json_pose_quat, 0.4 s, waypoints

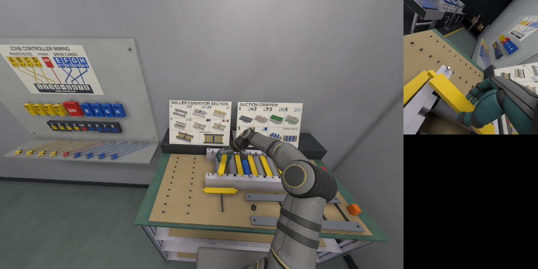R 545 75 142, -2 0 -100, 25 97 0, 25, tips 13 20 104, 17 57 105, 3 58 105. Base. Camera 27 164 714, 80 5 -60, 6 -100 0
{"arm": {"position": [0.545, 0.075, 0.142], "rotation": [0.009, -0.124, -0.992, 0.000], "gripper": 0.025, "thumb": [0.013, 0.020, 0.104], "index": [0.017, 0.057, 0.105], "middle": [0.003, 0.058, 0.105]}, "base": [0.000, 0.000, 0.000]}

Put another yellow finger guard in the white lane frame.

{"arm": {"position": [0.576, 0.128, 0.121], "rotation": [0.002, -0.020, -1.000, 0.000], "gripper": 0.010, "thumb": [0.014, 0.036, 0.100], "index": [0.017, 0.047, 0.102], "middle": [0.003, 0.053, 0.103]}}
